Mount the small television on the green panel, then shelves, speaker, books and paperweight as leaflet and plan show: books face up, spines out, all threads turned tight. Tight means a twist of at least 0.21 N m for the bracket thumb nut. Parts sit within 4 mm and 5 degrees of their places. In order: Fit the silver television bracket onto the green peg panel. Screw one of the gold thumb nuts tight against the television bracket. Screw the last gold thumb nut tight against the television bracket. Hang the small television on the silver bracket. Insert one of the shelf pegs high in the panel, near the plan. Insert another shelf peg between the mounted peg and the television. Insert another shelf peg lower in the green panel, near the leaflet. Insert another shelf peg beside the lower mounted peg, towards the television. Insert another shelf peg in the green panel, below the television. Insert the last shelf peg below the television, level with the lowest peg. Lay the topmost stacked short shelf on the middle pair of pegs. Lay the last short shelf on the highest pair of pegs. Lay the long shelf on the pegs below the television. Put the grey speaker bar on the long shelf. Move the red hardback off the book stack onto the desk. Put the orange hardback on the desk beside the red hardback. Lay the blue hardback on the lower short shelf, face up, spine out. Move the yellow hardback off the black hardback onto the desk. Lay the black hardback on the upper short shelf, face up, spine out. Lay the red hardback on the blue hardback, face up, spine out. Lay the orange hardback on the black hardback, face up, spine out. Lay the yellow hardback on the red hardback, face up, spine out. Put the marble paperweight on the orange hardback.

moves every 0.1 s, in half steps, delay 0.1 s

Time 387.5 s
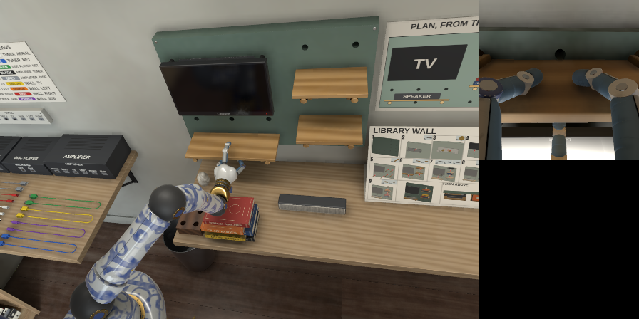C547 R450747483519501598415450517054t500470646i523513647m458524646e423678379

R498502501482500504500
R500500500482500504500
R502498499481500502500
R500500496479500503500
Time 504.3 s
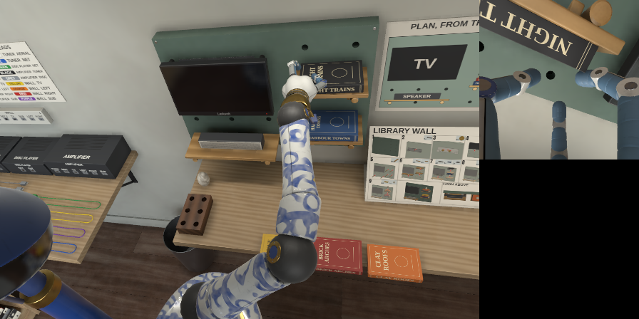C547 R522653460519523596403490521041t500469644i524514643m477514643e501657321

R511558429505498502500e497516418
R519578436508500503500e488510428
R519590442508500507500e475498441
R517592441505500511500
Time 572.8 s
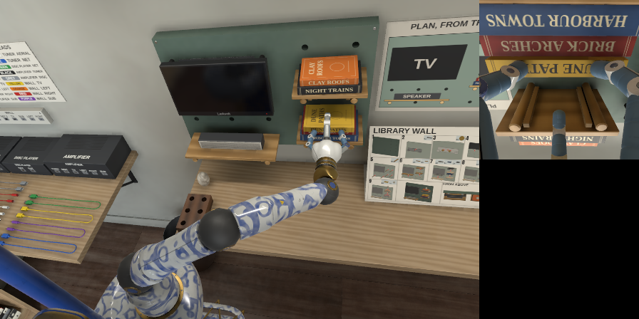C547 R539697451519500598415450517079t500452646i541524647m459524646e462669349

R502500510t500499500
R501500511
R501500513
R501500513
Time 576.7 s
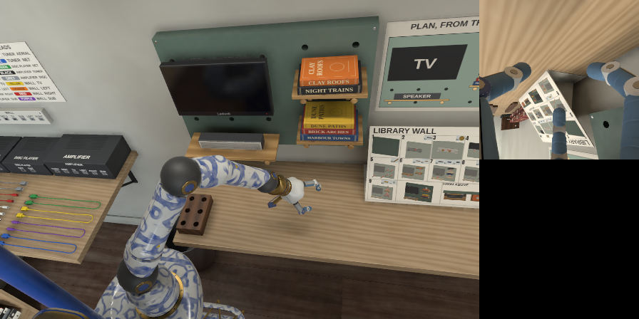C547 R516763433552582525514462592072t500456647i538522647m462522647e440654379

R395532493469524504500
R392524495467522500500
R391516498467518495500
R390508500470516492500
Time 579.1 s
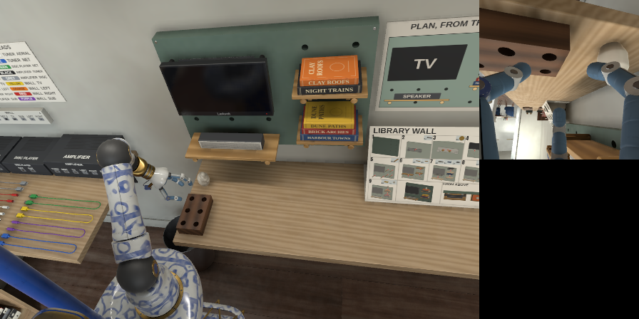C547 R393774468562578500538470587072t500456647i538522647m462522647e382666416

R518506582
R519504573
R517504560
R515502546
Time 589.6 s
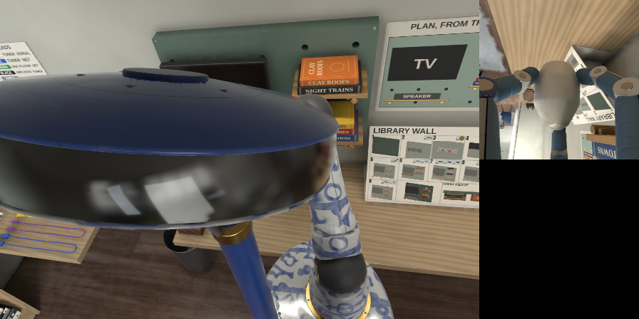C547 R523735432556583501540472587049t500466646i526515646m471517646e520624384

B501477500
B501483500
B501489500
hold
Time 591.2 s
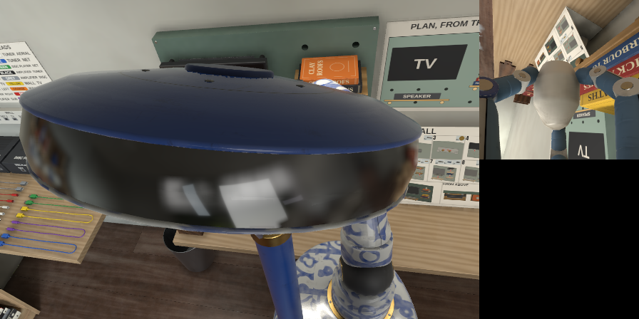C547 R538696438553585508515481597049t500466646i526514646m471516646e537613364

R489392514497472499500
R488394517497472499500
R487394519497470499500
R487394524499470498500
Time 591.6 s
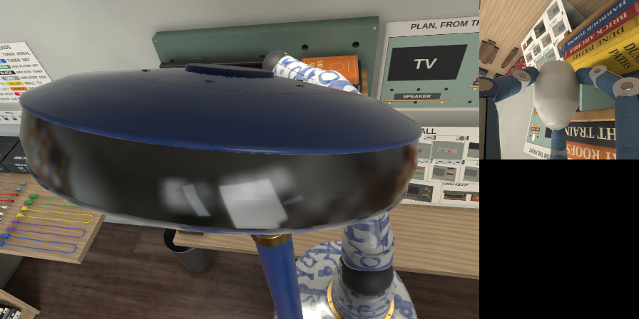C547 R536672442550585517494483598049t500466646i526514646m471516646e537610356

R489400529504474500500
R491410537507480501500
R499426545510486502500
R505444548512490503500
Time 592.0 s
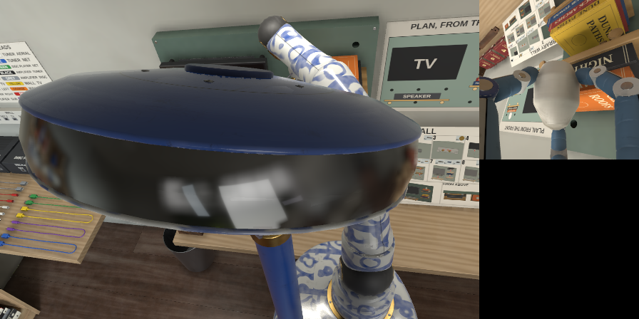C547 R533650448545585528475481595049t500466646i526514646m471516646e537610356

R512466545512494503500
R513480538510496502500
R508490523507496501500
hold
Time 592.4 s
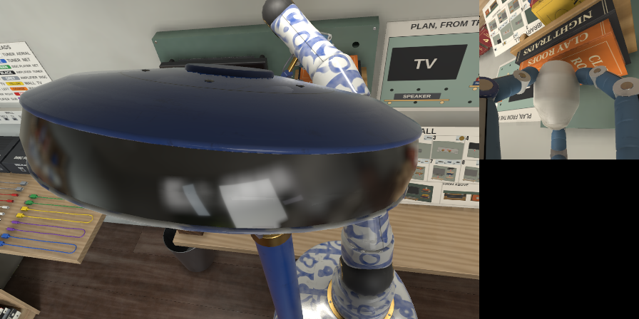C547 R535642458541584537471474592049t500466646i526514646m471516646e537612362

hold
hold
hold
hold
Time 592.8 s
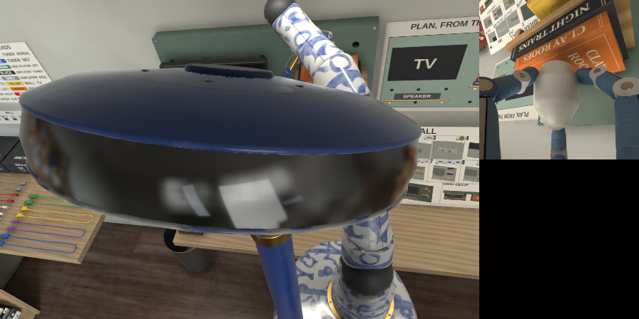C547 R535642459540583539469472591049t500466646i526514646m471516646e538612361

R501498497
hold
R502498499
R502498499
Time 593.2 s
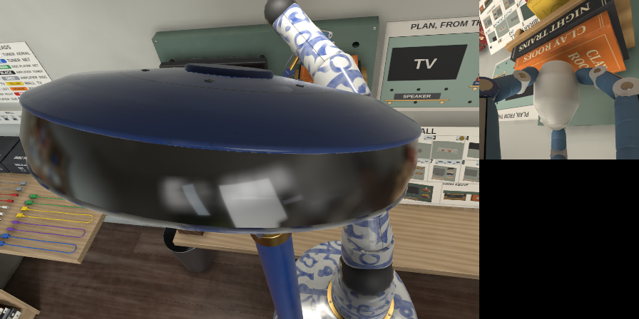C547 R536642459540583539469472591049t500466646i526514646m471516646e538611361

hold
hold
R510506522
R521512545e512520545
R525516555
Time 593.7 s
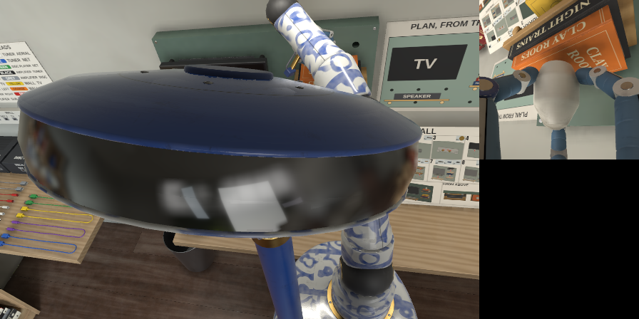C547 R537643462540583539469472591049t500466646i526514646m471516646e538612363

R524516546
R514516526
R505516511
R502510504i483488492
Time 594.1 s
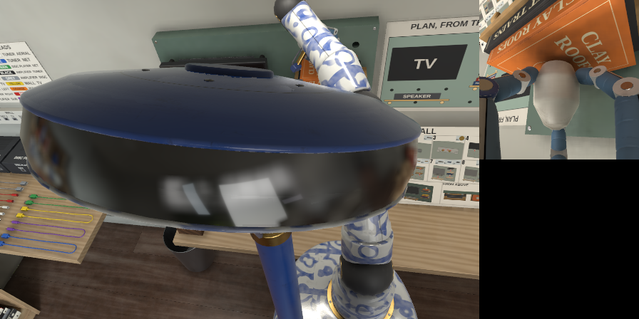C547 R541647471540583539470472591049t500466646i526514646m471516646e540617371

hold
hold
hold
R499500498
R499502498
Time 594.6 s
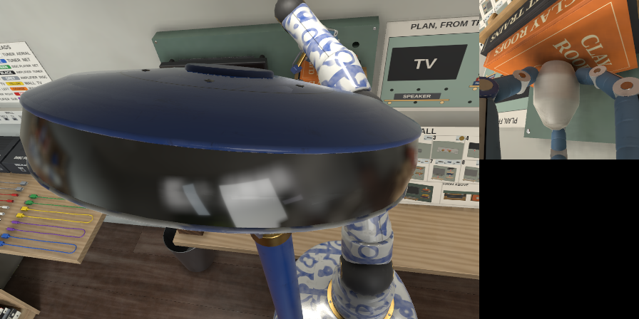C547 R541648471540583539470472591049t500466646i526514646m471516646e540617371

R500504500
R502502499
hold
R499500498
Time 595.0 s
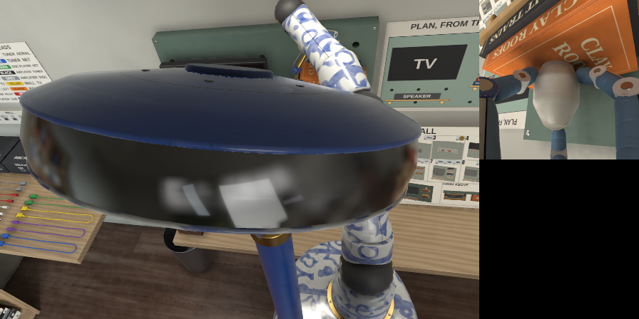C547 R541649471540583539470472591049t500466646i526514646m471516646e540616371

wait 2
R500500500t500509497i492494497m509493497
Rt500499500i500499500m501500500
Ri501500500m499500500
R499498498t500499500i501501500m499501500
Rt500499500i502501500m499501500
Rt500498500i502501500m498501500
Rt500492500i510506500m493504500
R498496496t500489500i513508500m489507500
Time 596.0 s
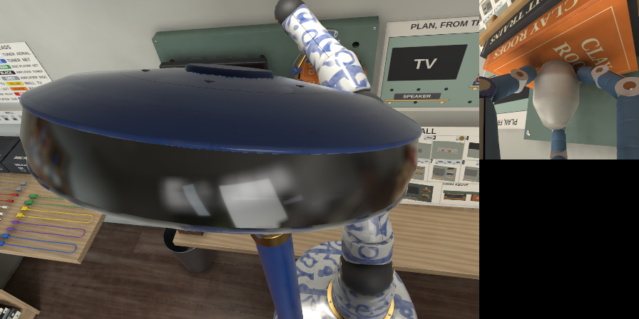C547 R541649471540583539470472591055t500462647i529515646m468518646e540616371

R488480488505500496500m492505500
R477464478507500492500t500496500
R465460463510500489500i503502500m499501500
R460464452512500488500
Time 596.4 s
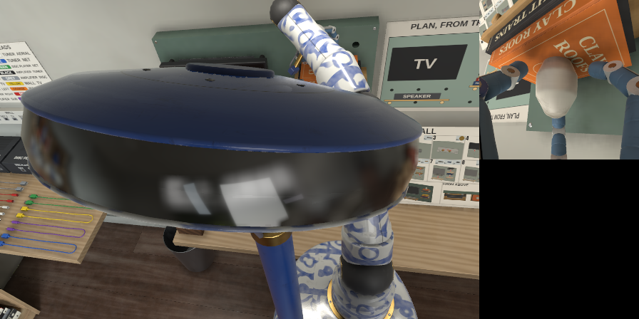C547 R539645468542581541469470590078t500452647i540523646m459523647e539615368

R451476437513500485500
R446486426513500485500
R449492427512500488500
R456496439510500489500
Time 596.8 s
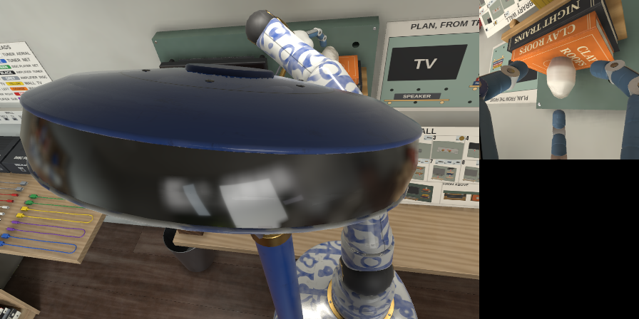C547 R529639456550571549465465587080t500452647i542523646m459524647e535609354

R465498452508502490500
R473498464506502493500
R486498480
R497498493500500500500
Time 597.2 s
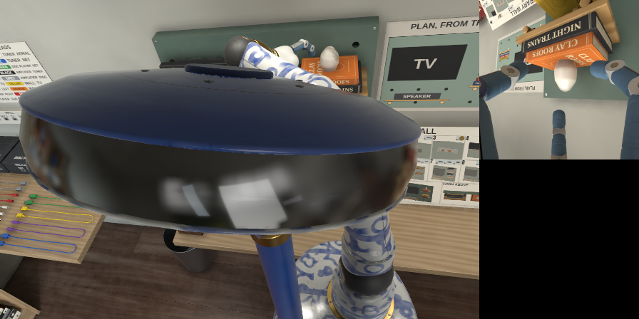C547 R521638444556563554463461584080t500452647i542523646m459524647e534607345

hold
hold
B496500500
B484500500
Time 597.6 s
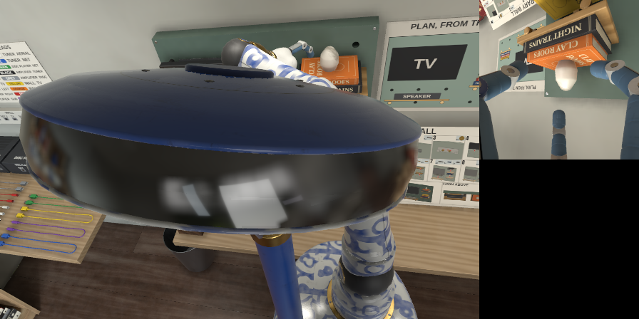C547 R520638444556563554463461584080t500452647i542523646m459524647e534607345

B469500500
B456500500
B449500500
B449500500
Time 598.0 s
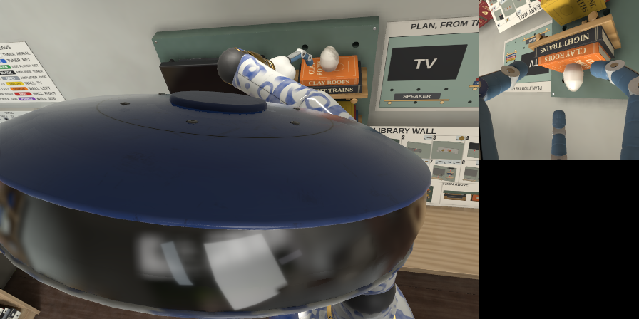C547 R518638432556563554463461584080t500452647i542523646m459524647e531607333

B455500500
B467500500
B483500500
hold
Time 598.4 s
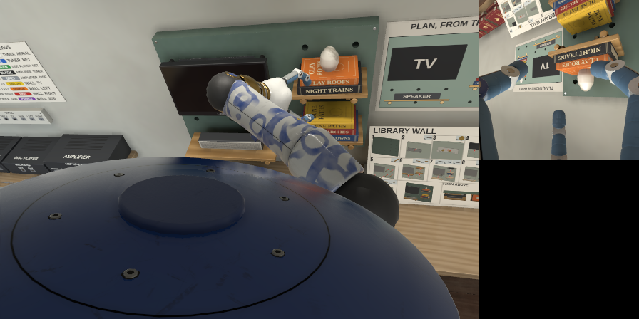C547 R514638412556563554463461584080t500452647i542523646m459524647e528607314

hold
hold
hold
hold
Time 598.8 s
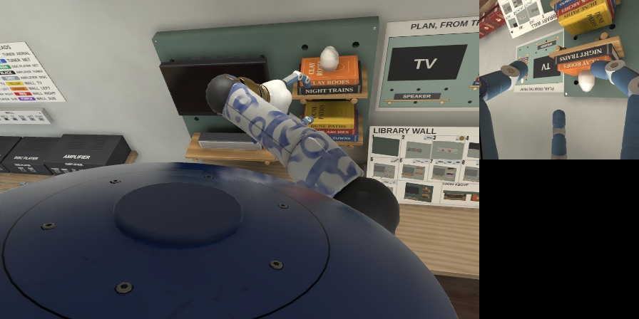C547 R514638412556563554463461584080t500452647i542523646m459524647e528607313

hold
R500500500
hold
hold
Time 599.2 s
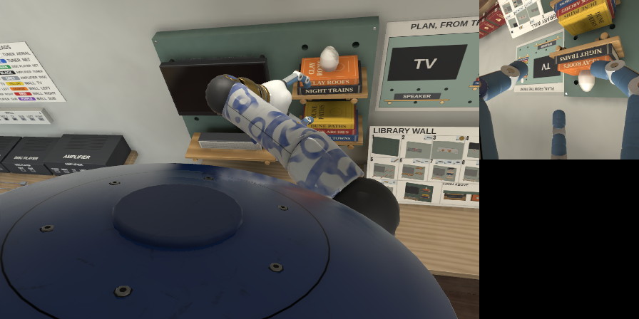C547 R514638412556563554463461584080t500452647i542523646m459524647e527607313

hold
hold
hold
hold
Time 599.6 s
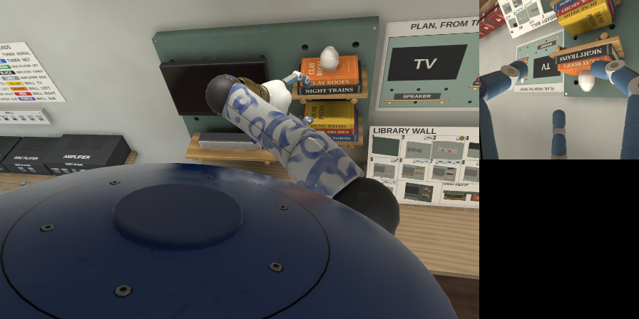C547 R514638412556563554463461584080t500452647i542523646m459524647e528607313

hold
hold
hold
hold
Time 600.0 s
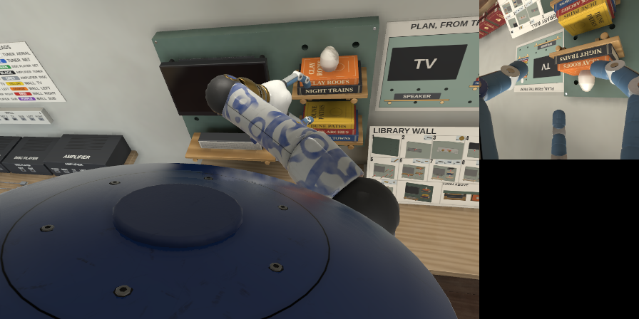C547 R514638412556563554463461584080t500452647i542523646m459524647e528607313

done
